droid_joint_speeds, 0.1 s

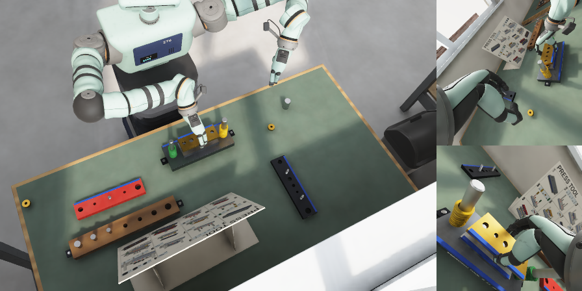R joints 118 43 -88 117 97 -97 133, 484 2 85, 0 0 -100, 100 0 0, 50, tips 13 7 104, 20 70 105, 5 70 105. L joints 93 103 -51 114 142 -80 27, 460 280 240, -3 -9 -100, -80 60 -3, 19, tips 13 -17 90, 14 -61 91, 5 -37 63. Torso joints 164. Base. Camera 1036 -243 1229, -39 23 -89, 44 90 4

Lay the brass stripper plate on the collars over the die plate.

[-0.02, 0.00, -0.01, 0.01, -0.03, 0.01, 0.02, 0.57, 0.000, 0.000, 0.000, 0.000, 0.000, 0.000, 0.000, 0.000, 0.000, 0.00, 0.00, 0.00, 0.00, 0.00, 0.00, 0.00, 0.76, 0.000, 0.000, 0.000, 0.000, 0.000, 0.000, 0.000, 0.000, 0.000, 0.000, 0.000, 0.000, 0.00]
